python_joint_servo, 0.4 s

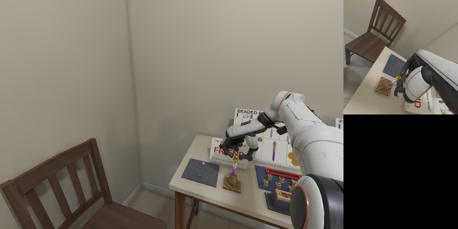R joints 22 16 71 2 109 -121, 609 -74 147, 2 -1 -100, 42 91 0, 6, tips 24 47 154, 25 87 157, 9 62 105, -14 57 94, -30 56 84. Torso joints 230. Base. Camera 34 163 540, 94 8 -32, 8 -100 0
arm.servo_j([0.379, 0.282, 1.240, 0.037, 1.894, -2.118])
arm.gripper.move(0.006)
arm.move_thumb(0.024, 0.047, 0.154)
arm.move_index(0.025, 0.087, 0.157)
arm.move_middle(0.009, 0.062, 0.105)
arm.move_ring(-0.014, 0.057, 0.094)
arm.move_little(-0.030, 0.056, 0.084)
torso.move(0.230)
base.move(0.000, 0.000, 0.000)

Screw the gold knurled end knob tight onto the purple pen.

arm.servo_j([0.346, 0.494, 0.937, -0.275, 2.403, -2.676])
arm.gripper.move(0.000)
arm.move_thumb(0.024, 0.052, 0.154)
arm.move_index(0.026, 0.081, 0.156)
arm.move_middle(0.008, 0.062, 0.105)
arm.move_ring(-0.014, 0.058, 0.093)
